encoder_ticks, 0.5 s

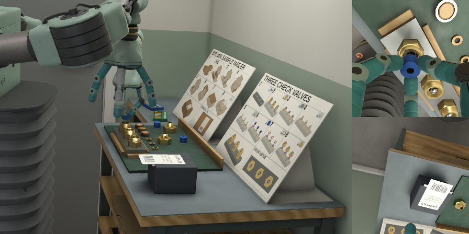R joints 104 35 -80 117 -115 125 131, 403 -135 256, 0 0 -100, 0 100 0, 142, tips 0 -82 147, 71 41 147, -71 41 147. L joints 80 78 -82 119 -128 108 21, 380 408 94, 0 0 -100, 97 25 0, 19, tips 0 18 146, 15 -9 146, -15 -8 147. Torso joints 330. Base. Camera 502 -1452 572, 2 97 -25, 100 0 7
3232,2450,1135,3380,737,3469,3537,142,0,-82,147,71,41,147,-71,41,147,2954,2930,1114,3401,591,3279,2287,19,0,18,146,15,-9,146,-15,-8,147,330,0,0,2048

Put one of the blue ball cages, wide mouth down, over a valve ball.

3232,2450,1135,3380,737,3469,3537,142,0,-82,147,71,41,147,-71,41,147,2941,2924,1112,3402,588,3264,2301,4,0,10,143,6,-3,141,-4,-2,141,330,0,0,2048
